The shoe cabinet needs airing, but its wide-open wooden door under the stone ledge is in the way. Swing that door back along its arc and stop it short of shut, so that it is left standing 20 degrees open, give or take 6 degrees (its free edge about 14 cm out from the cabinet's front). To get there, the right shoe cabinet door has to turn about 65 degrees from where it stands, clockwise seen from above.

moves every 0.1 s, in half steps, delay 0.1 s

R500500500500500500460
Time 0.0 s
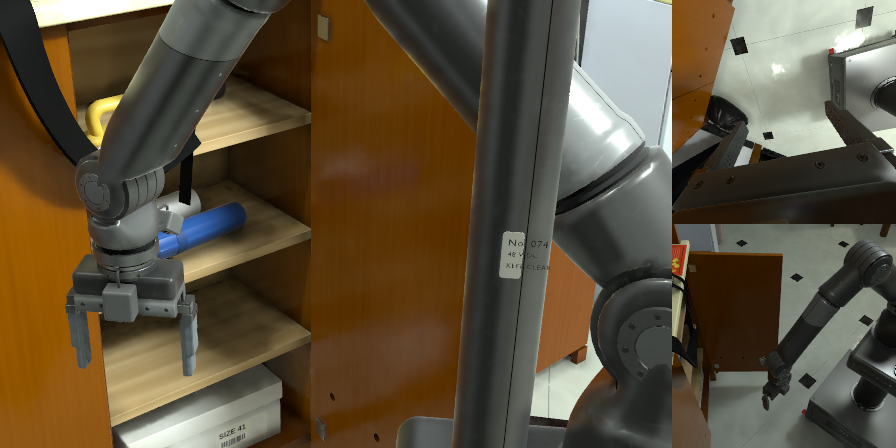C527 R443669489500600500599500488110e499534457

R514496502498500502460
R539490503499500506460
R568482507498500512460
R588478509496500517460
R603478515494500517460
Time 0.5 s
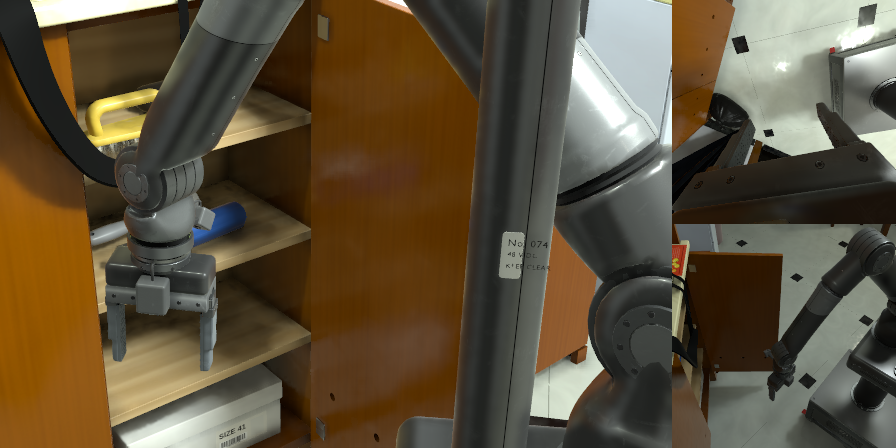C527 R453666490493600499599506488084e506529459

R605478516494500517460
R605478518494500517460
R606478520494500517460
R604478523494500515460
R602480525494500515460
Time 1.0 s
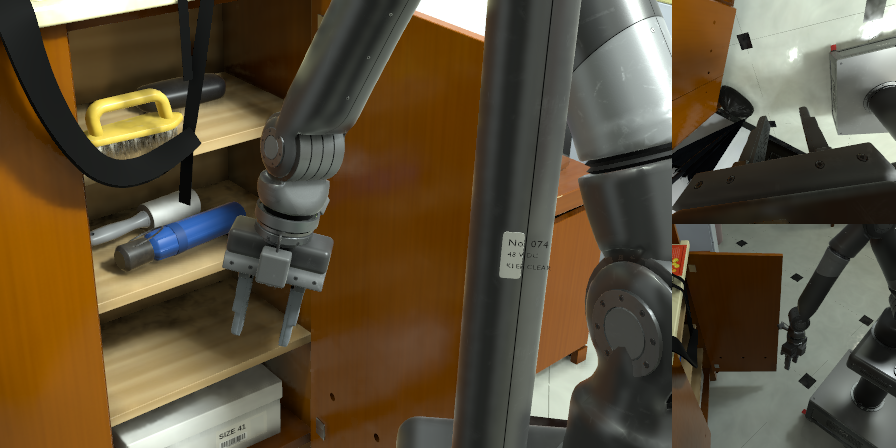C527 R480661495478597495597521488039e534519469

R598480527494500515465e607486518
R599480529494500515500e604490511
R599480531496500515500
R601482535496500517500
R602482537494500517500
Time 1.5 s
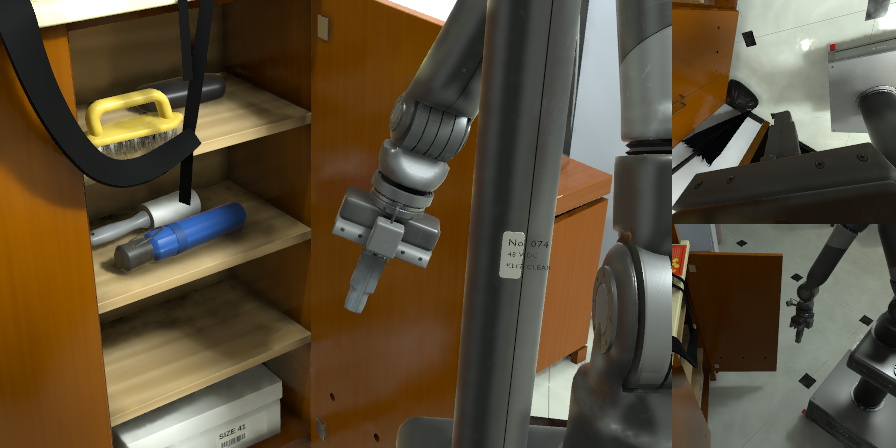C527 R506656502465593491593534487000e563515473

R602482539494500517500
R600480541494500517500
R599480546494498517500
R597480550494500517500
R596482552494500517500
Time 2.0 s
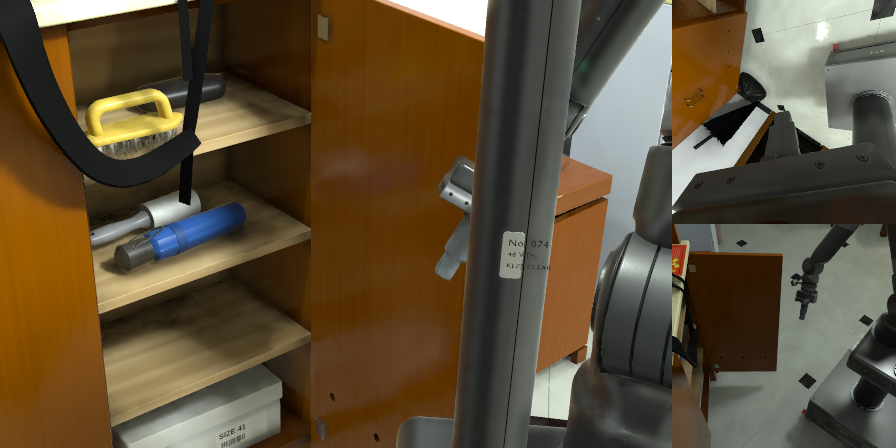C527 R533651513451586486587547486000e588517471

R592480556494500519500
R587480561495500521500
R582480568495500521500
R574480575493500521500
R561480579493500523500
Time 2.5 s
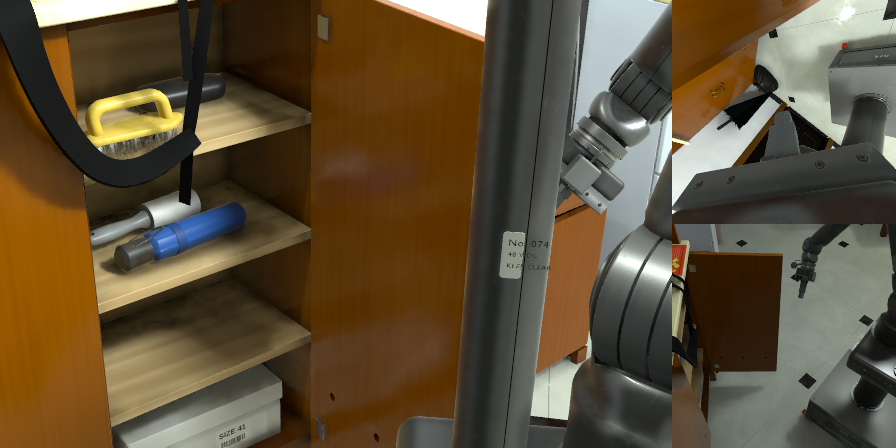C527 R556645529436575482577561483000e605525473

R542482577493500523500
R524484576493500523500
R502486574495500521500
R484488575495500521500
R463490575495500521500
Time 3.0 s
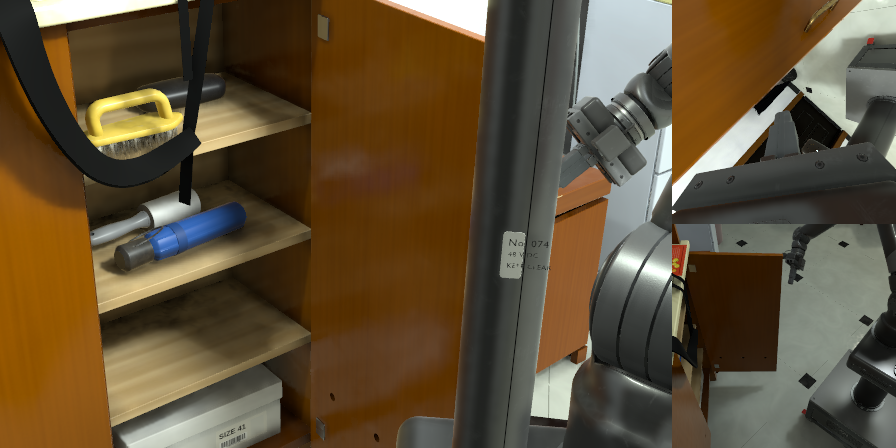C527 R564641549423560478564574479000e616540484

R447492572495500521500
R438492563494500519500
R440494550496500515500
R452496537497500510500
R469498522
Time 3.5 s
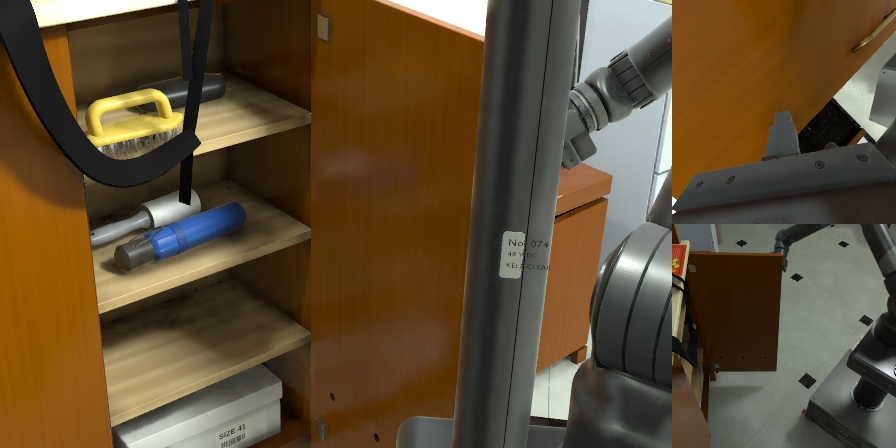C527 R550639565415545474551582476000e615555497

R485498508
hold
R500500500
hold
R498500498
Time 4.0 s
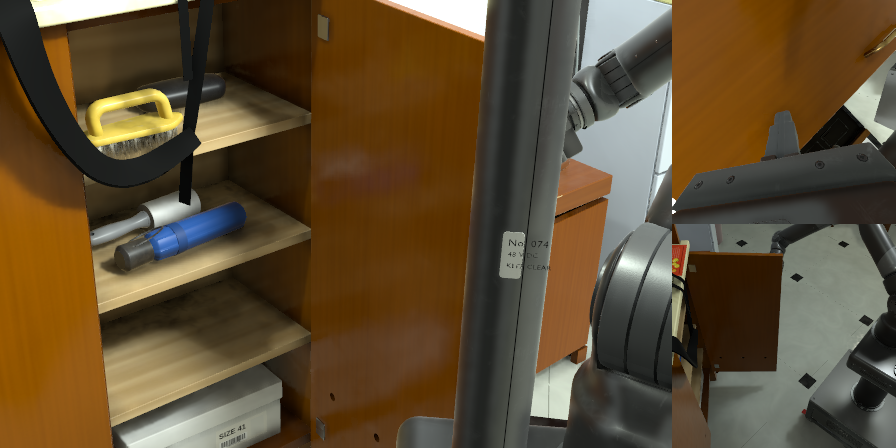C527 R547639567414544474550583475000e613558500

R493498495500502502500
R487498490
R480500484500502500500
R473500479500504500500
R469498478500504500500
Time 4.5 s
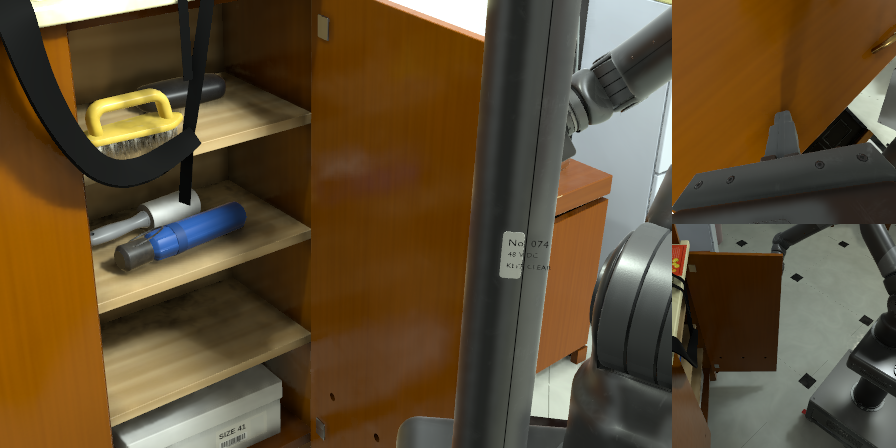C527 R544639565413544476549583475000e613556499

R462498475500504500500
R452500472500506500500
R439498468500508500500
R427498463500510500500
R416498463500510500500
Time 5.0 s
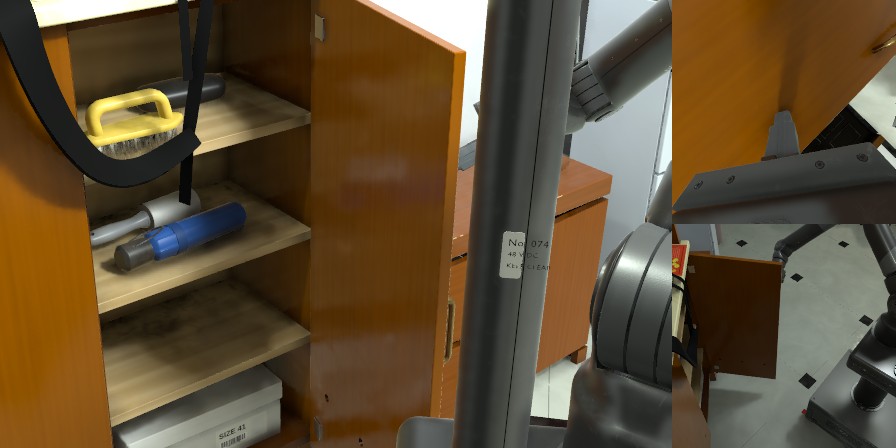C527 R531639558412543481547584472000e612551496

R407500464500510500500
R401500469500510500500
R400498475500510500500
R401498483500510500500
R401498487500510500500
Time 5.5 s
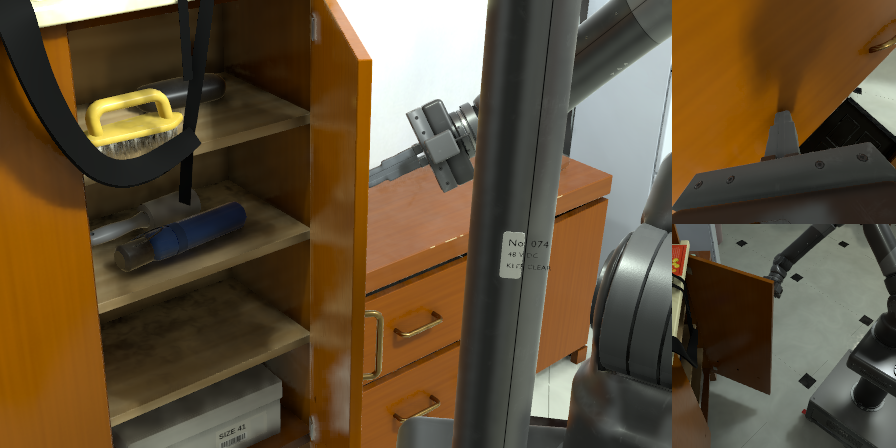C527 R506639550411543489544584468000e606547497

R406498494500510500500
R411498500500510500500
R416500503500510500500
R420500506500510500500
R427498512500508500500
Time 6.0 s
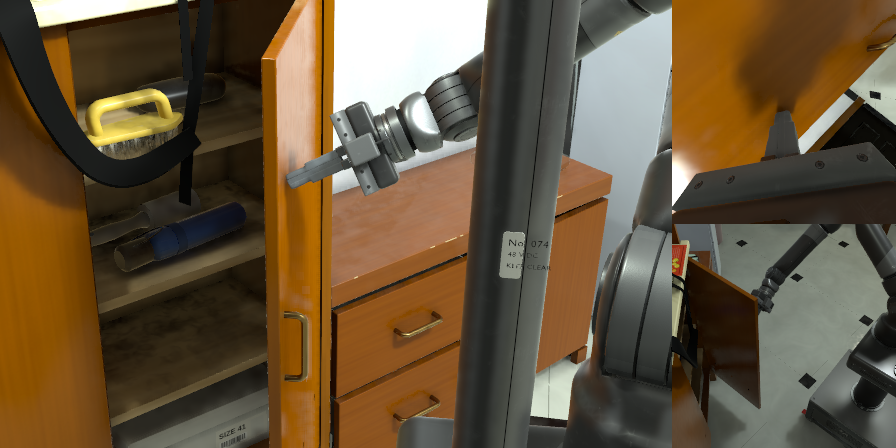C527 R482638549410543497541583464000e597549502

R431498513500508500500
R435500515500508500500
R442500516500508500500
R447498515500506500500
R452498516502506500500
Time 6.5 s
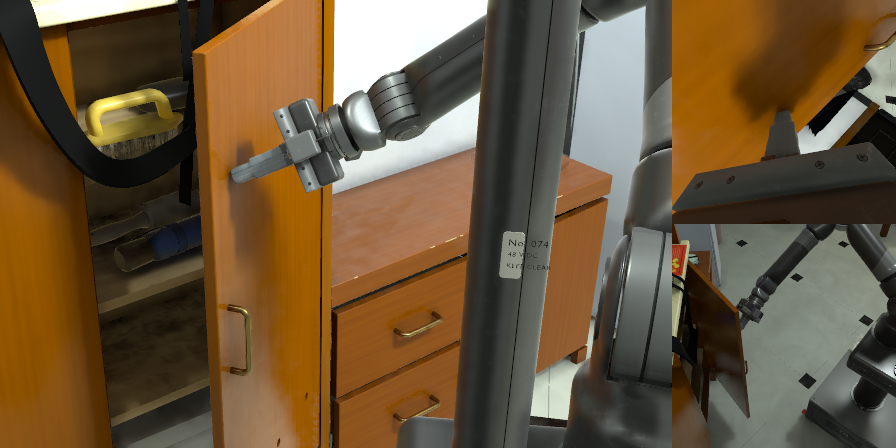C527 R465638553410543503539583461000e588554508

R456498518502506500500
R460498517
R464500515500504500500
R470500514500504500500
R473500512500504500500
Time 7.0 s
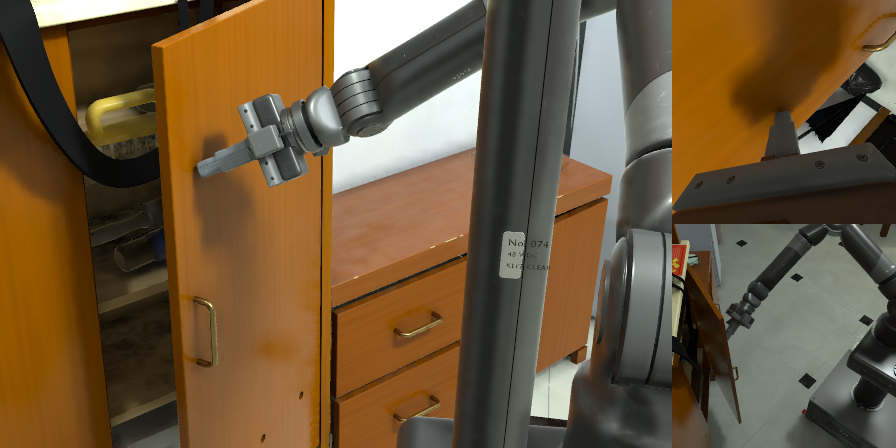C527 R454638557410544507538583460000e580557511

R478498513
R481498509500502500500
R485500508
R491500505500502500500
R494500503
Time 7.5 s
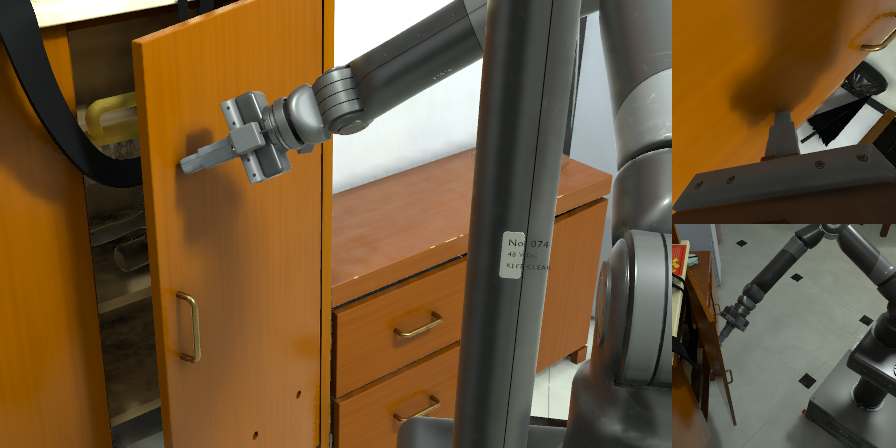C527 R449638560410544508537583459000e575559513

hold
hold
hold
R515496494500500500540
R533492490500500500540
R552486483500500502540
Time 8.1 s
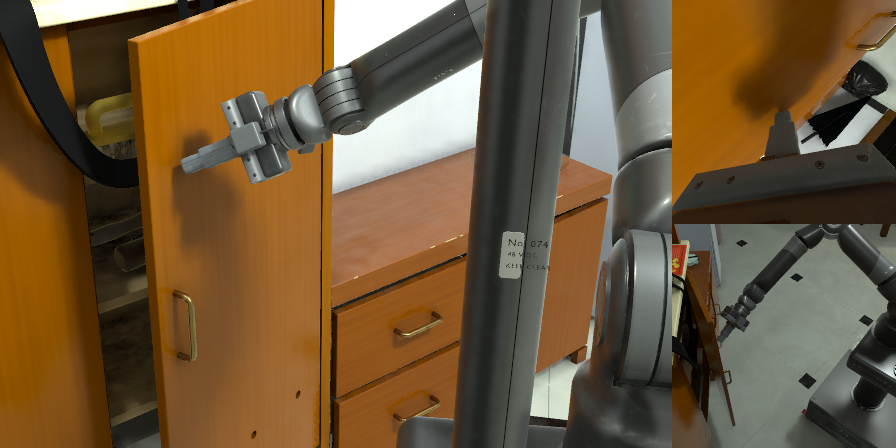C527 R450638560411544509537583459000e576559513

R566482477500500502540
R576480476500500500540
R575480474500500500540
R571480475500500500540
R566484477500500500540
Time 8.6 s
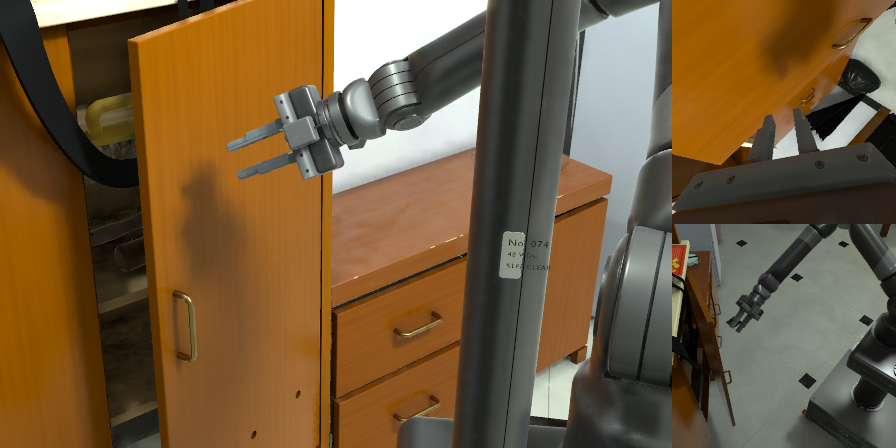C527 R468633553410543510536584459032e592553507

R550486481500498500540
R537492487498498500540
R519496491498498500540
R508498497500500500540
R500498500500500500538
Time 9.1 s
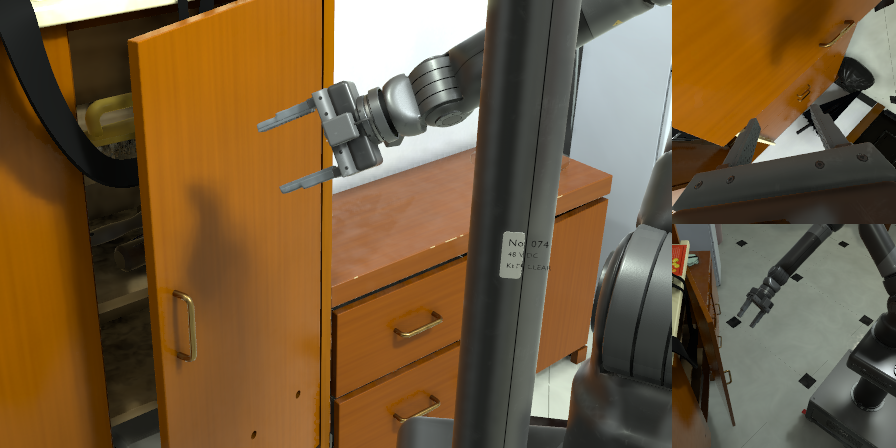C527 R478631550410543509536584459077e600547500

hold
R498500500
hold
hold
hold
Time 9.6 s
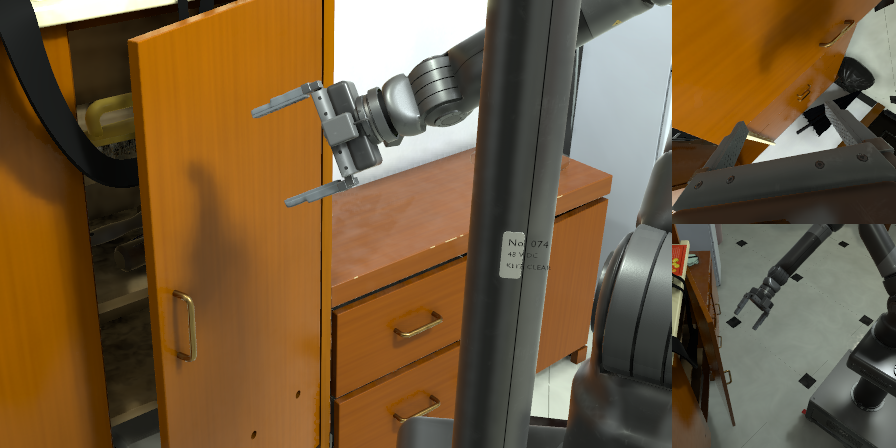C527 R478631550410543509536584459110e600547500

hold
hold
hold
hold
hold
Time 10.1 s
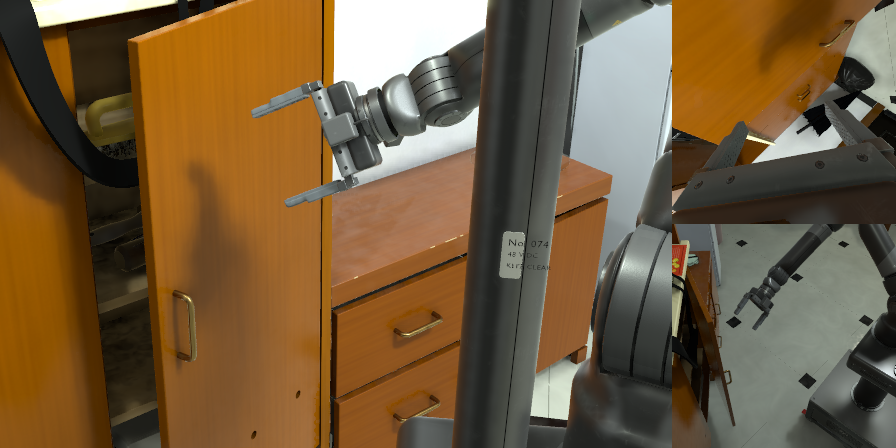C527 R478631550410543509536584459110e600547500

hold
hold
hold
hold
hold
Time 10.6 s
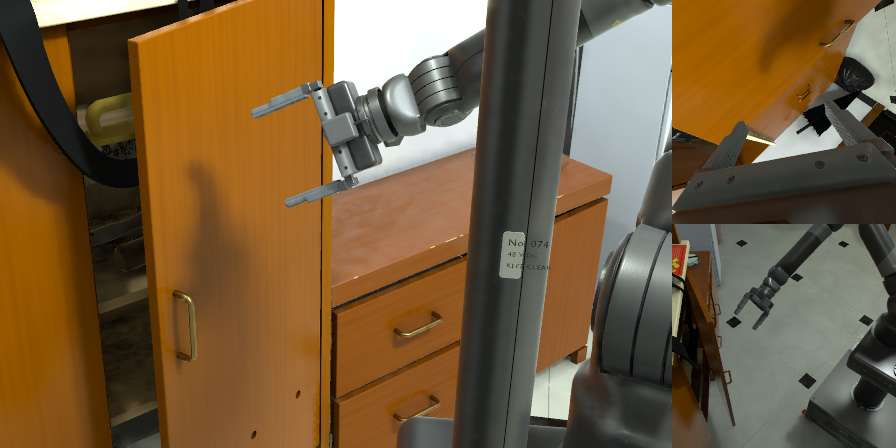C527 R478631550410543509536584459110e600547500

done
